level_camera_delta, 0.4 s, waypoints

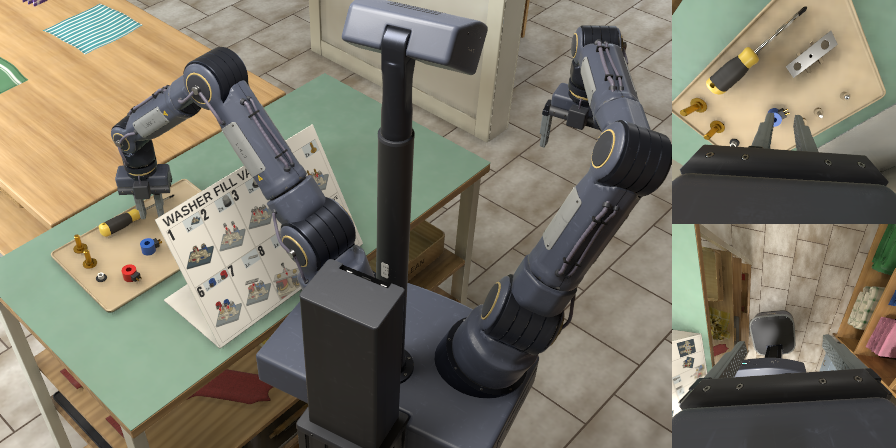R 428 1019 1289, 0 100 0, 86 0 -51, 110. L -442 1287 1429, 0 100 0, 100 0 3, 28. Base. Camera 1383, -2 68 73, 100 2 0

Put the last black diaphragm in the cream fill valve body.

R500500500500500500500 L430505423500488500500 B500500500
